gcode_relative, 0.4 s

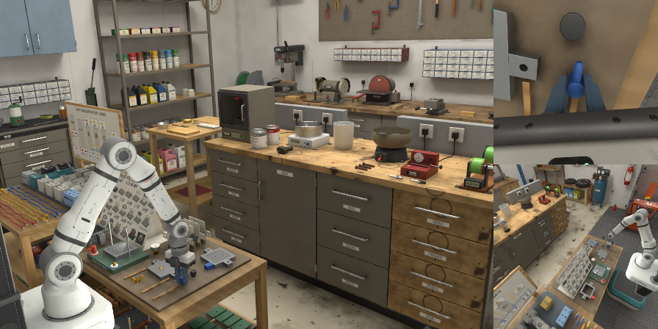R 469 -78 30, -1 0 -100, 24 -97 -1, 21. Base. Camera -426 -1359 954, 68 68 -29, 70 -72 -5

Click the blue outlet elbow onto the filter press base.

G91 G1 X-6.7 Y15.8 Z29.7 A0.0 B0.1 C12.1 S0.0
